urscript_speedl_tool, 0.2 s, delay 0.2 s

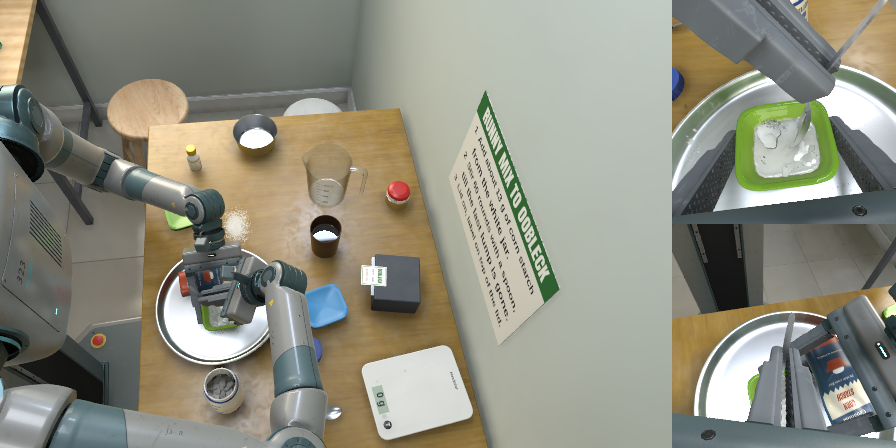R -221 1110 441, -68 72 16, 23 0 97, 5. L -196 1207 442, 15 69 -71, -98 0 -21, 95. Base. Camera 1237, 5 87 50, 100 -6 0

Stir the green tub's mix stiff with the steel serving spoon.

speedl(in_tool([-0.070, -0.029, -0.067, 0.00, 0.00, 0.00]), a=5) # right
rq_move(255) # right
speedl(in_tool([-0.001, -0.001, -0.001, 0.00, 0.00, 0.00]), a=5) # left
rq_move(72) # left
set_base([0.000, 0.000, 0.00])
